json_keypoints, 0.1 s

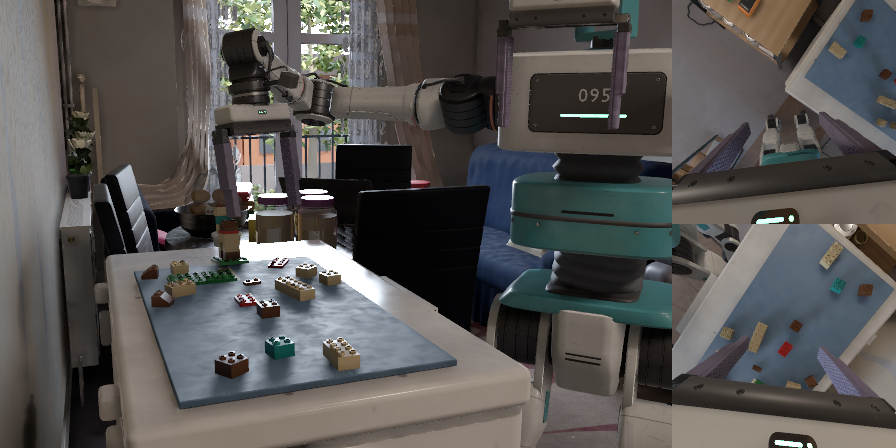R 366 -485 190, 2 15 -99, 97 -24 -2, 128. L 373 -15 340, 0 0 -100, 0 -100 0, 128. Base. Camera 1314 152 371, -87 -46 -19, -47 88 0
{"right": {"points": [363.1, -503.2, 309.0, 293.7, -467.8, 191.5, 437.6, -502.6, 189.3]}, "left": {"points": [372.7, -15.3, 459.8, 372.7, -89.4, 339.8, 372.8, 58.6, 339.7]}, "base": [0.0, 0.0, 0.000]}

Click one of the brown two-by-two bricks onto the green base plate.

{"right": {"points": [383.6, -489.1, 294.0, 317.2, -446.1, 177.2, 452.5, -505.9, 172.1]}, "left": {"points": [372.8, -15.2, 459.3, 372.8, -89.2, 339.3, 372.8, 58.8, 339.3]}}
